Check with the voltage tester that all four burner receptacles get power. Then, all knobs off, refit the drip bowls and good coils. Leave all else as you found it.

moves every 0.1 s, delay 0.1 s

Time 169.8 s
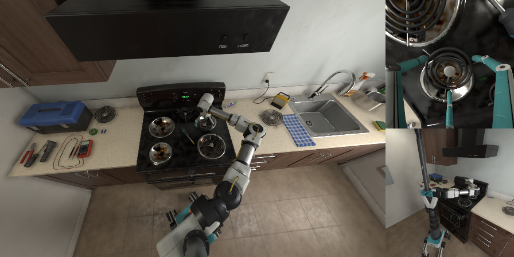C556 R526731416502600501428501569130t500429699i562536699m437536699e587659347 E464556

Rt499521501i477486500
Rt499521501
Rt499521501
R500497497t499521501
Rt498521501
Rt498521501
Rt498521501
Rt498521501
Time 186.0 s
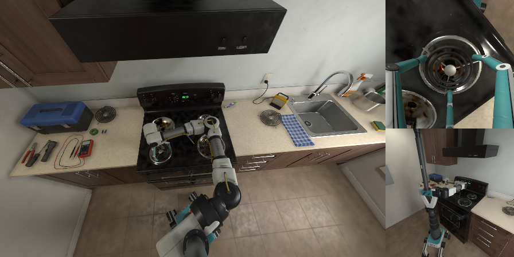C556 R435737357500600499404499472129t500429698i565535699m441535700e527664364 E464556

R497499503
R501498498
R504497493
R507497490
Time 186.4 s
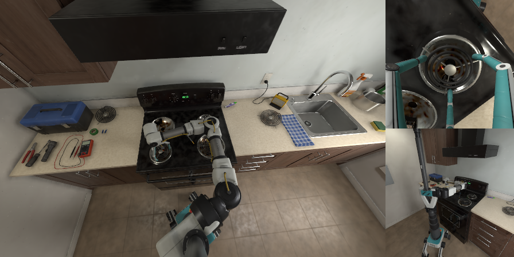C556 R435737357499600499404499472129t500428698i565535699m442535700e527664364 E464556

R506497490i441466492
R505497491500499500500t500545498i444464492m557467492
Rt500543498i446462492
hold
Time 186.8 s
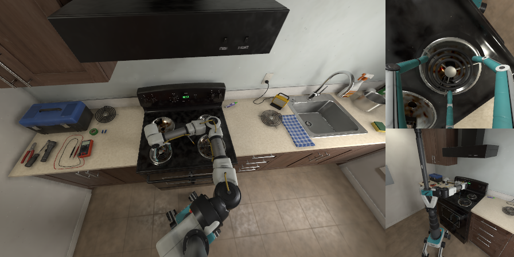C556 R438737354499600500404499471129t500432698i561538700m437537700e530664362 E464556

Rm560467491
R502498493t500532499i459470497m546475497
R501498495t500511500i486490501m516491501
R499498497t500499500i501500500m499500500
R499498498t500499500i501500500m499500500
R499496499t500499500i502500500m500501500
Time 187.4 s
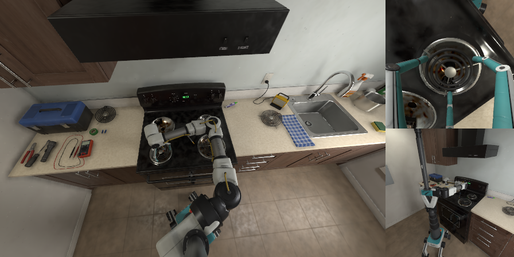C556 R437737354499600500404499471132t500431698i561539700m435538700e530664363 E464556

R499486499t500499500i502501500m500501500
R499472499t500494500i505502500m497502500e501484501
R499453499t500487501i508503500m492504500
R500441499t500491501i506501500m494503500
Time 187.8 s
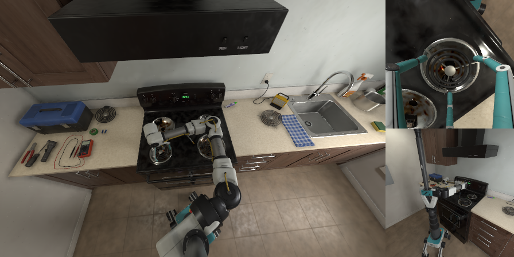C556 R437733355499600500404499471139t500427698i564540700m433540700e529662363 E464556

R500442498t500498501i502499500m499500500
R500454498m503498500
R500472498m503498500
hold
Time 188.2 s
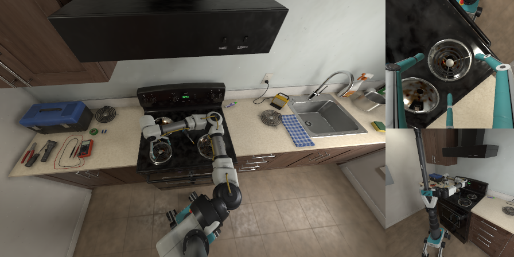C556 R437714355498600500404498471150t500419700i570541700m429541700e529653363 E464556

R500496498500500499500
hold
hold
hold
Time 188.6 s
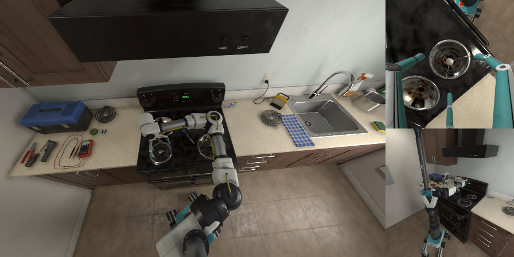C556 R437711355499600500404499471149t500419700i569540700m430540700e528651363 E464556

R500499499 B502503500
B506509500
B510517500
B515525500
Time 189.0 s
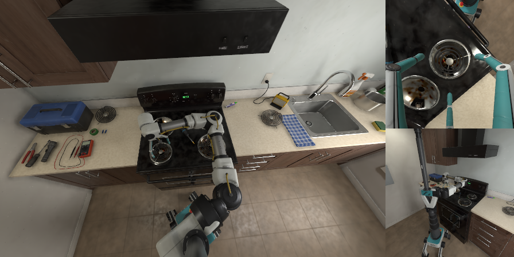C556 R436711354499600500404499471149t500419700i569540700m430540700e526651363 E464556

B519532500
B523538500
B526544500
B529548500
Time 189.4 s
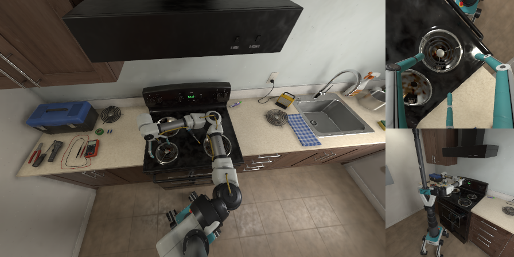C556 R435711353499600500404499471149t500419700i569540700m430540700e524651362 E464556

B532553500
B535557501
B537560501
B538562500
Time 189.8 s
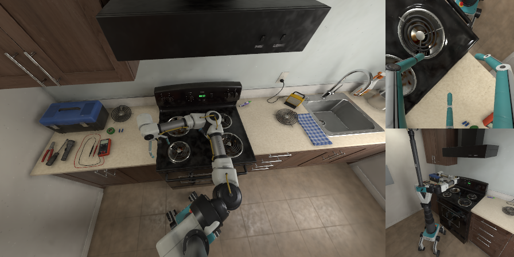C556 R435711354499600500404499471149t500419700i569540700m430540700e521651362 E464556

B538564500
B539565500
B539565500
B539564500
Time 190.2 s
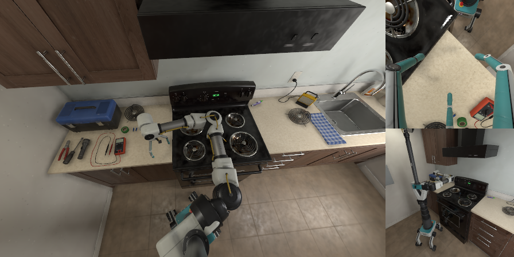C556 R436711354499600500404499471149t500419700i569540700m430540700e526651363 E464556

B537562501
B535559501
B533555500
B531551500
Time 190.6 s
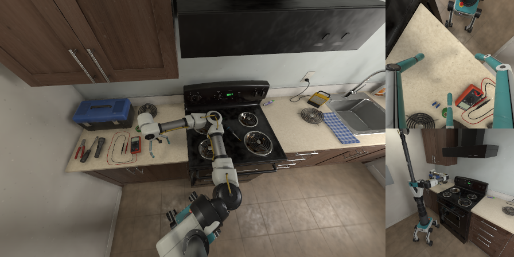C556 R437711355499600500404499471149t500419700i569540700m430540700e528651363 E464556

B528546500
B525541500
B521535500
B517528501
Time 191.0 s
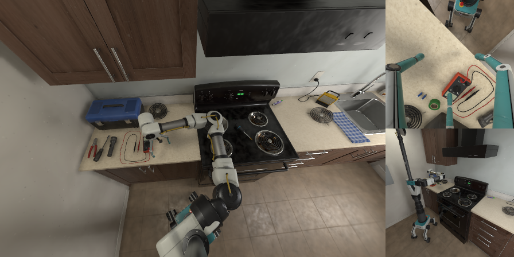C556 R438711355499600500404499471149t500419700i569540700m430540700e528651363 E464556

B512521501
B508514500
B504507500
B506506500
